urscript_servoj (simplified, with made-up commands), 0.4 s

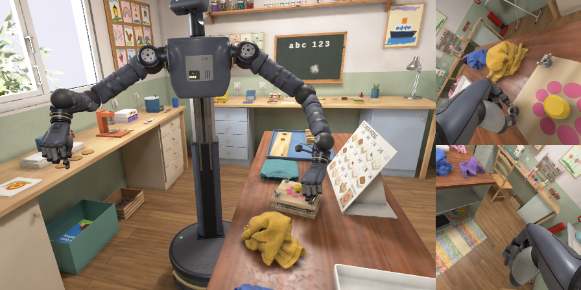R joints 27 57 -17 91 53 -67 11, 578 -445 294, 0 -1 -100, 100 0 0, 0, tips 21 44 80, 17 48 125, 6 43 74, -10 40 66, -22 39 60. L joints 26 53 -47 69 92 -36 -65, 536 389 75, 13 12 -98, -64 77 1, 7, tips 16 -31 124, 15 -62 125, 6 -44 75, -10 -40 66, -21 -39 59. Torso joints 884. Base. Camera 1413 5 629, -94 4 -34, 6 100 -5
right: servoj([0.4695, 0.9880, -0.2981, 1.5912, 0.9228, -1.1629, 0.1941])
right: rq_move(255)
right: set_thumb([0.021, 0.044, 0.080])
right: set_index([0.017, 0.048, 0.125])
right: set_middle([0.006, 0.043, 0.074])
right: set_ring([-0.010, 0.040, 0.066])
right: set_little([-0.022, 0.039, 0.060])
left: servoj([0.4539, 0.9171, -0.8154, 1.2054, 1.6027, -0.6312, -1.1382])
left: rq_move(236)
left: set_thumb([0.016, -0.031, 0.124])
left: set_index([0.015, -0.062, 0.125])
left: set_middle([0.006, -0.044, 0.075])
left: set_ring([-0.010, -0.040, 0.066])
left: set_little([-0.021, -0.039, 0.059])
set_torso([0.884])
set_base([0.000, 0.000, 0.0000])

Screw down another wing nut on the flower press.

right: servoj([0.4691, 0.9883, -0.2977, 1.5905, 0.9238, -1.1622, 0.1932])
right: set_middle([0.006, 0.044, 0.074])
right: set_ring([-0.010, 0.040, 0.067])
left: servoj([0.4671, 0.8907, -0.7788, 1.1416, 1.7066, -0.7334, -1.3818])
left: rq_move(255)
left: set_thumb([0.016, -0.038, 0.122])
left: set_index([0.016, -0.056, 0.123])
left: set_middle([0.006, -0.044, 0.070])
left: set_ring([-0.010, -0.040, 0.061])
left: set_little([-0.021, -0.039, 0.056])
set_base([0.000, 0.000, 0.0003])
